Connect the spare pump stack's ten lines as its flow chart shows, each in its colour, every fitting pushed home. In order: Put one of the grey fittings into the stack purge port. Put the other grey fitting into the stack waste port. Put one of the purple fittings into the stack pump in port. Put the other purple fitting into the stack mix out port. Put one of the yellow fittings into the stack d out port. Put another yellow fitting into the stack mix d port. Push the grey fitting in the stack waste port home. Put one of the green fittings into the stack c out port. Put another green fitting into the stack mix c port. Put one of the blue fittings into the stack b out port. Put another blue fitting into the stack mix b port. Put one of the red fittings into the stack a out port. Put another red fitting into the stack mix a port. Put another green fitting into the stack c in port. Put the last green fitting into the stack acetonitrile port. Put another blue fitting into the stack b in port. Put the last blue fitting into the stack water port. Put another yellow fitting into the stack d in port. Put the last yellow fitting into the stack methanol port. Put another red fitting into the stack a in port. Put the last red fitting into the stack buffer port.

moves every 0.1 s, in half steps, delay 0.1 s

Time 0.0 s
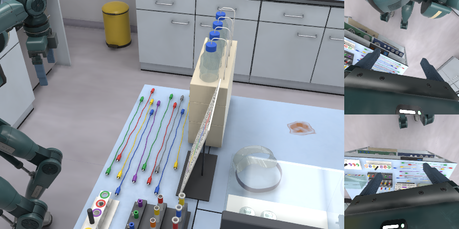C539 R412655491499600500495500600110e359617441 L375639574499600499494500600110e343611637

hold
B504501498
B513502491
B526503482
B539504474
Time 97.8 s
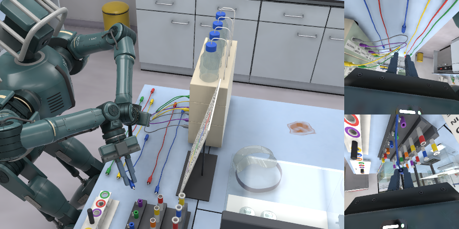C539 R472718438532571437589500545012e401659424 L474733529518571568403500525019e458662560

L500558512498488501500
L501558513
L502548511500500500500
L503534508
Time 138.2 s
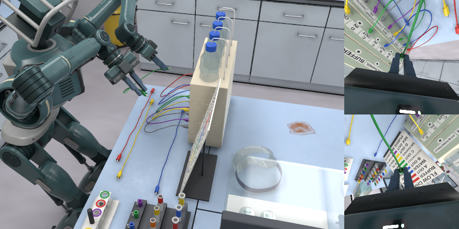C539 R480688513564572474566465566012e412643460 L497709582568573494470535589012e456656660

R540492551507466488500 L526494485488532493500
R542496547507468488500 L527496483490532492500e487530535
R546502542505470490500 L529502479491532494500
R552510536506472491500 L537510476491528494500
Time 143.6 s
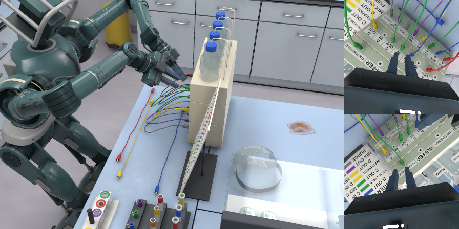C539 R508693533577563511527452583019e427655462 L515711567563563454514549586019e459667664

R463484490494530509500 L475450523509470506500
R465484489495530510500e492460536 L475450523510470505500
R469484492495530510500 L475450523510470505500
R470488491494526509500 L477456520509472506500
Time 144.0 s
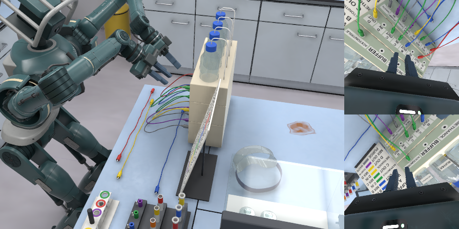C539 R499689531573568493548458577019e425647468 L509700573568568474492542590019e456657661

R477492494495520508500 L484466515506480506500
R483492496498516504500 L488476510505486504500
R492496498499508503500 L493488507
hold
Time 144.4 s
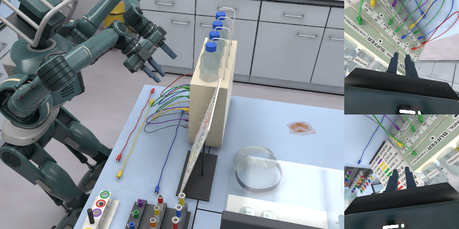C539 R494686530567572479562463569019e424642474 L505692576568572488476537590019e454651657

hold
R500500500
B500499500
B500495500
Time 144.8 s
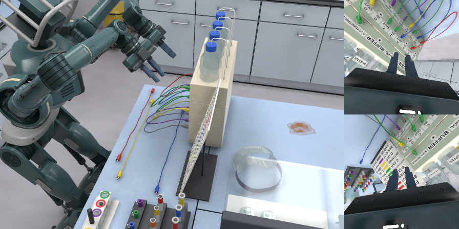C539 R493686529566572479563463569019e424642474 L505692577568572489475537590019e454650657

B500487499
B500479498
B500474498
B500474498
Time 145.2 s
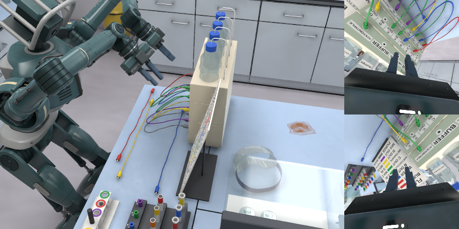C539 R492686523566572478563463568019e423642469 L503692570568572489476537590019e453650652

B500478499
B500485499
L501500502500498500500
L501500502
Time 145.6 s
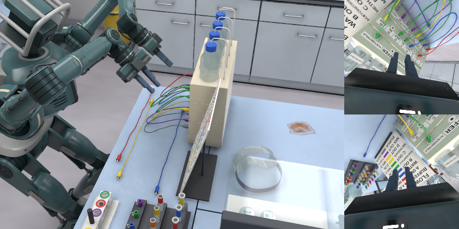C539 R490686513566572478563463568019e420642459 L501692561568572489476536590019e451650642

hold
hold
hold
hold
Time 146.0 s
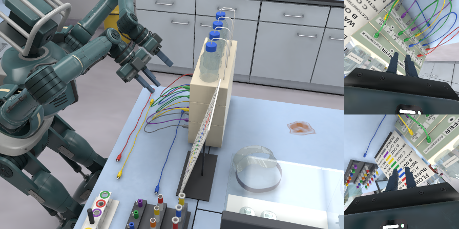C539 R490686514566572478563463568019e420642459 L501692561568572489475536590019e451650642

hold
R500508488498506501500 L499500506503498501500
R500520474498514504500 L496502512503496501500
R500532460495520508500 L495504518506494501500
R499538451494526509500 L492504524508490502500
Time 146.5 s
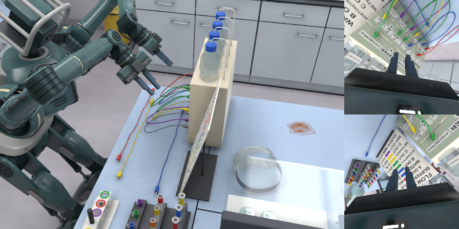C539 R490688511564573474567465565019e420643459 L501692562568572491474535590019e451650642

R498544442495530510500 L491504527511488502500
R497548436493534512500 L491506530511488502500
R498550435493536512500 L491506530511490502500
R499548436493534512500 L490506533509488503500
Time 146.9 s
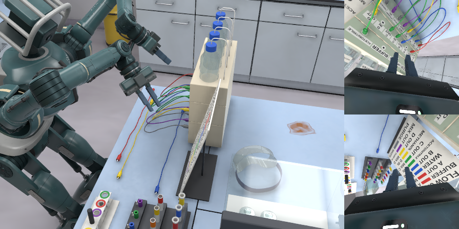C539 R489698499550576458583473550019e423645459 L499693568568574502466528590019e450649642

R497548436491534513500 L490504533509488503500
R497548436490534511500 L489504531511488502500
R498548437492534510500e517518504 L489506531511488502500
R496548438493534512500 L491506530510488501500
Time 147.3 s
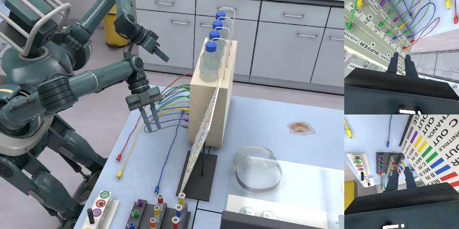C539 R489709484530576442595484528019e427650458 L497694575565574514458521588019e449648642

R495550441493534512500 L491504530510488501500
R497552447492532510500 L491504530511488502500e492490498
R499558458494526509500 L489504531511490502500
R501566468495524508500 L489504531511488502500
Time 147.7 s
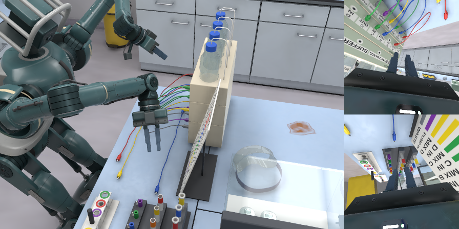C539 R488720472508574433600493503019e432656459 L495695582563574525450513586019e447647642

R505574482497520507500 L489504531509488503500
R506580491496516505500 L491504530509488503500
R505578497498512504500 L490504528511490502500
R504572500498510504500 L490504525510490501500
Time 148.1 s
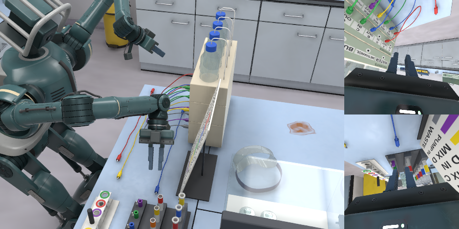C539 R488736467493572431599498487019e439666461 L492696589559573536443506582019e446647643

R504556500497508502500 L493502519506492501500
R504540500498506501500 L495502515504494502500
R502520499
hold
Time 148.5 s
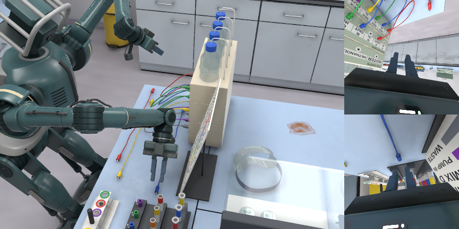C539 R489749466486570430598500481019e443675465 L491696593555571543438501578019e446646643

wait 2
L500500500
hold
R501498502
hold
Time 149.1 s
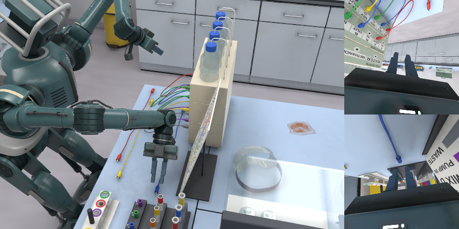C539 R489749466486571431598500481019e443676465 L491696594555571544438500578019e446646643

hold
hold
R498516501
R498530501
R497534499
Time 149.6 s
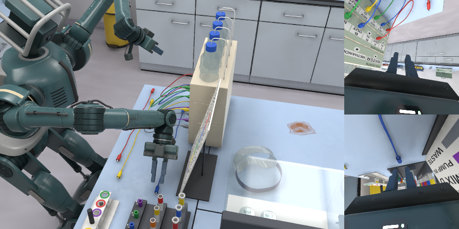C539 R489750467486571431598500481019e444676465 L491696594555571544438500578019e446646643

R500530500
R500526500
R500520500
R500510500
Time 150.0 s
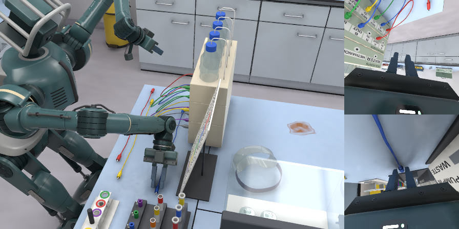C539 R489757467486571430598500481019e445681466 L491696594555571544438500578019e446646643

hold
R500504500501500502497 L501502502
hold
L500500500
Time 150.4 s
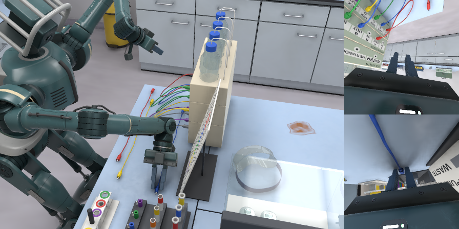C539 R489758467486570430598500480019e445681466 L491696594555571544438500578019e446647643

R500504500502500499500
hold
hold
R502504499500500500483
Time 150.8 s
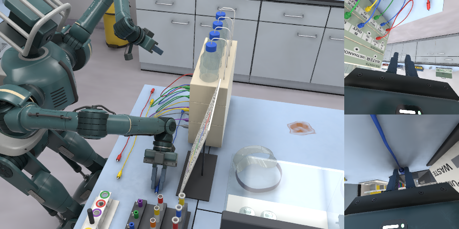C539 R489758467486571431598500480017e445681466 L490696594555571544438500578019e446647643

hold
hold
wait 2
R496496500
R491484501
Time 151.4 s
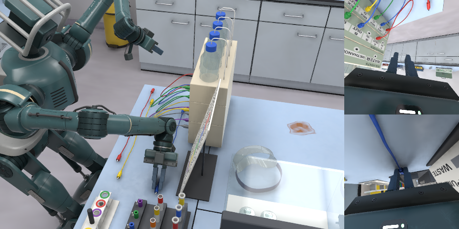C539 R489758467485570431598501480012e445681466 L491696594555571544438500578019e446647643

R484468501501498497500
R478458500 L499500498
R471450495500494500500e477452479 L497502481
R463444490500490500500 L496504460
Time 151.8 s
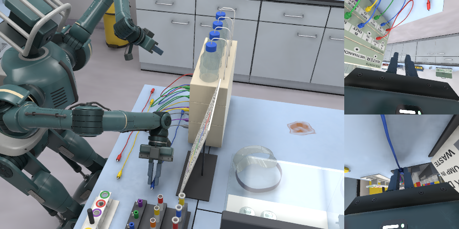C539 R485751467488571431598499482012e443676463 L490696593555571544438500578019e446646643

R457438485500486500500 L494504435e520472435
R451434479498482501500 L492506417e523470414
R447432477498480501500 L489506402e525476398
R450436475501478502500 L488508396e522484393
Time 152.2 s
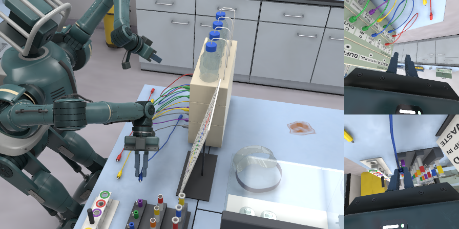C539 R475737463497571429600499494012e433663455 L489698578555571544437500578019e450641629

R456440469501476502500 L488508393
R465450461498474501500 L488508393e501488387
R477460453498470501500 L488508393e484484387
R486468445500468500500 L488508393e486498390
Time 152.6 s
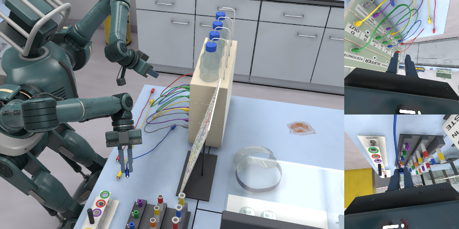C539 R466724455511571430599500515012e418654443 L486700554555571544437500578019e453638605

R494476442500468500500 L491510397500500500500
R497482447498468501500e427536438 L495518403500498500500
R500486462497474499500e443544449 L501532423499492498500
R501488476499482498500e460532467 L507550441499484498500
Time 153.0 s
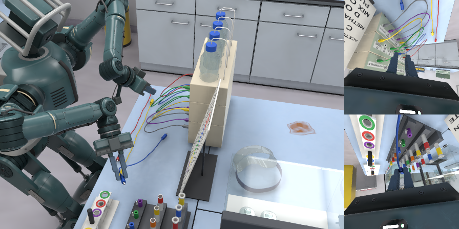C539 R465719444527571435592500538012e401657430 L484703532554571545436500577019e451641582

R505492492500490500500e483518485 L518570465500474500500
R505496504500494500500e498512494 L525584484500468500500
Re503506498 L527592494500468500500e530578457
L525596498500468500500
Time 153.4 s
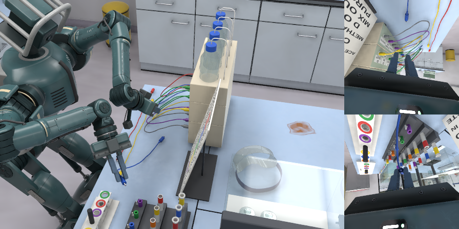C539 R465718442532571437589499545012e395662425 L488719525543571556421500562019e454653566

L523592502500474500500
L519588507499480498500
L514580510499488498500
L510566512e522550505
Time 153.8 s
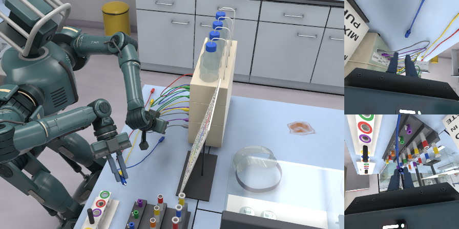C539 R465718442532571437589499545012e396662425 L493739526532571563411500546019e459670559

L506550510500500500500e524546511
L505536508e515532509
L502518503
hold
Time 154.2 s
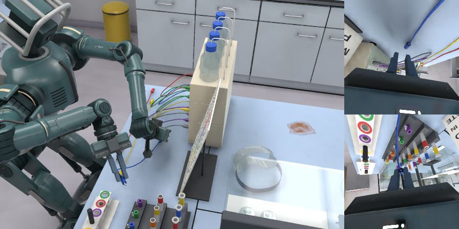C539 R465718442532571437589499545012e396662425 L494749528532570564411500545019e463679560

hold
L500500500
L498502501
L493512504500506500500
L487524506500512500500
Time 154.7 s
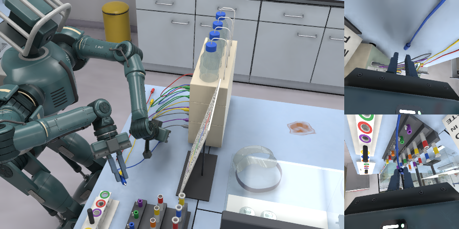C539 R465718442532571437589499545012e396662425 L494750528532570563411500545019e463680560

L489528505500510500500
L493530504500506500500
L497526502
L498520501e505518504
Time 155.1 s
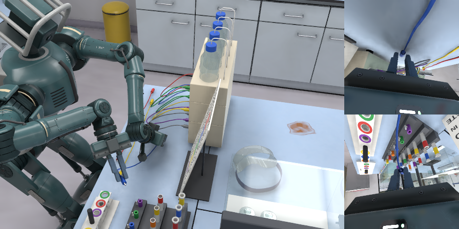C539 R465718442532571437589499545012e396662425 L492756529536570561414500551019e464681561

L500512500
hold
L500506500498500501497
hold
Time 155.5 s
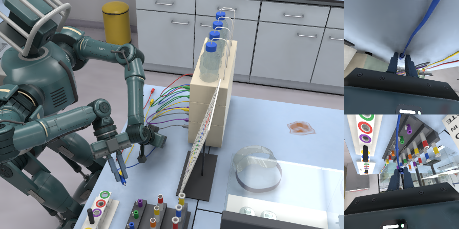C539 R465718442532571437589499545012e396663425 L492758529537570561414500551019e465683561

L500506500498500501483
hold
hold
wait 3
R501500502502494499500 L498498494
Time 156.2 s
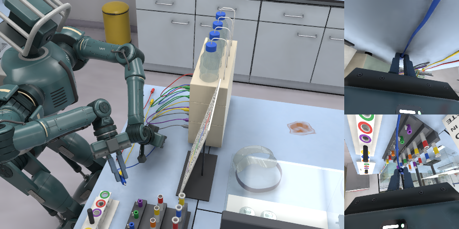C539 R465718442532571437589499545012e396663425 L491758529536570561414500551012e465683562

R500498504505488497500 L494488487
R498494504509482492500 L491468482500500500500
R494492509511478491500 L490454485
R493486512512474490500 L494438490499504498500
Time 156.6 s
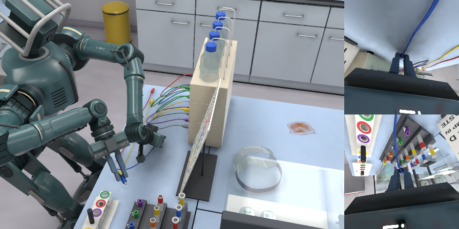C539 R465717443539572443585495552012e391665423 L490754527536571561414500551012e464682561

R494478516512474490500e446546475 L496424493497510499500
R495472522512478492500 L499412498494514499500
R499468524510480494500 L499406503491520497500
R504460528507482493500 L500400504490524495500
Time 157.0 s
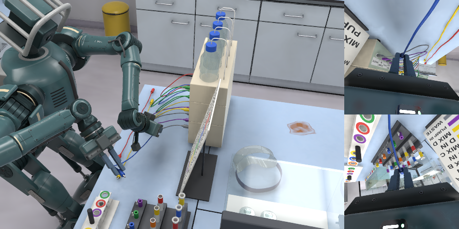C539 R464713447554573458573483566012e380673418 L489738525541572556418502557012e463670564

R505456530507484493500 L500396504490528495500
R507456529508484495500 L500394504488528496500
R508456531508484495500 L500394504488528496500
R507456533508486495500 L500396507490528495500
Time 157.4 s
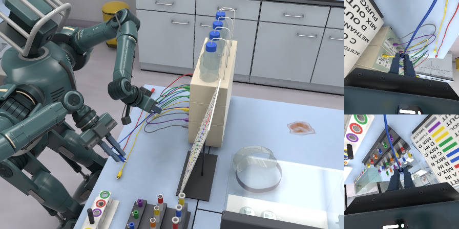C539 R465704453562573471563476574012e377673418 L489715526554575539432511572012e461654577

R509460540507486493500 L501404513490528495500
R515468552506486494500 L507422526490526495500
R520476568505488497500e532456517 L512442540491522497500
R525488584503490498500e549444528 L514466555491520497500
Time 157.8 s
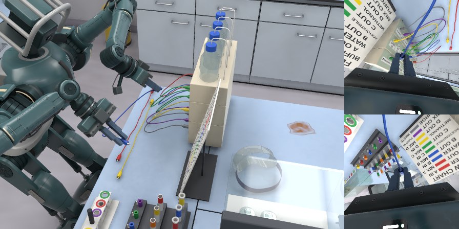C539 R467695462568571482553468578012e379669419 L490694529563575520449520584012e458644593

R530496595505492497500e564440540 L518482569493518497500
R533500603505494497500 L523494576493516497500
R534500604503494498500 L522498579493514497500
R533502607503492498500 L520498580494514499500
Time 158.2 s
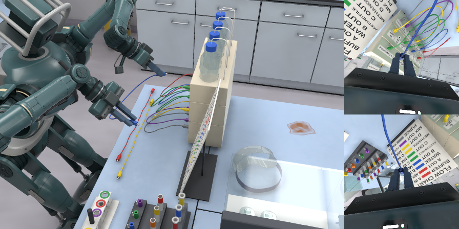C539 R473693482571570488548465580012e392656427 L494689543567574506462527589012e458645616

R533502607505492497500e573458569 L520496580494516499500
R535502606505494497500e569462574 L522496579493516497500
R534500604502494496500e566470577 L521496577493514497500
R532500605502492496500e564478580 L522498579494514499500
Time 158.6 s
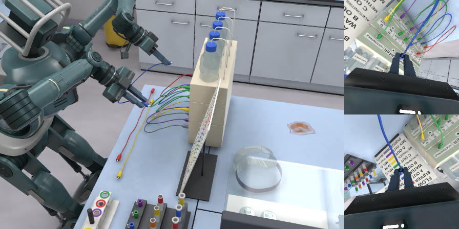C539 R481693506572569493544462582012e409647443 L499688561568573494474532591012e455653639

R532500605503492498500e556484580 L519498578494516499500
R533500607503492498500e554490584 L520496580493516497500
R534502604503494498500e549496583 L519496578493514497500
R533500603505494497500e542502584 L521498577495514496500
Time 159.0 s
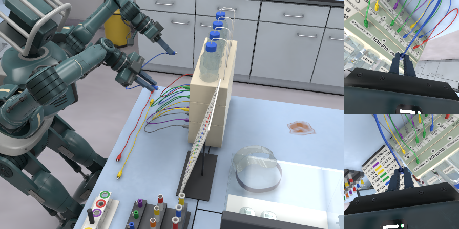C539 R488694530574568498539460583012e422643461 L503687578568571482486537592012e446666659

R533500603505492497500e538506585 L521496577495516496500
R532500605502492496500 L520496580494516499500
R533502603502492496500 L519498578494516499500
R536508596505494497500 L521500570493514497500
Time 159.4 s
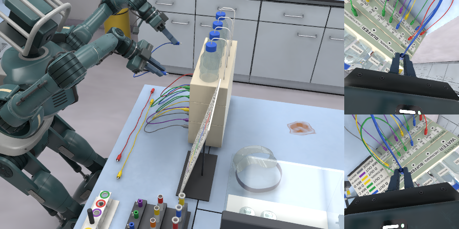C539 R496694553575566504534457584012e431644481 L508686596567568471497542591012e435679671

R538512585505494497500 L524502556493514497500
R539524565502492496500 L527508535496514498500
R541538542502492496500 L531514516496512498500
R544552524505492497500 L534520494496510498500
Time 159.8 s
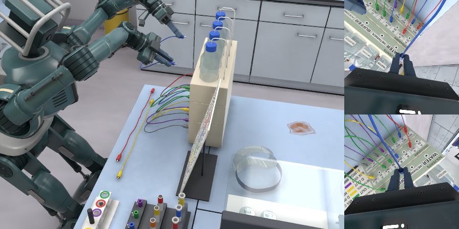C539 R504697572576565509529455584012e437650497 L513687608564565460508546588012e429687675

R545560511505492497500 L535522480496510498500
R544558505503494498500 L534522476496510498500
R538552504503494498500 L531520478496510498500
R528542503 L524516482497508499500
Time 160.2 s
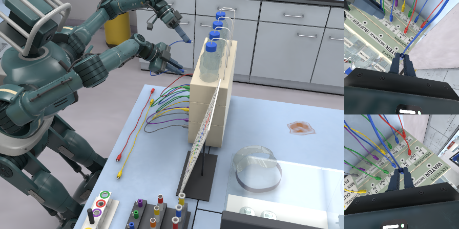C539 R514709576576563515523451584012e442659500 L521692605562563453516549586012e432686674

R522530500501496497500 L517512486
R512516500 L508506495499502498500
hold
hold
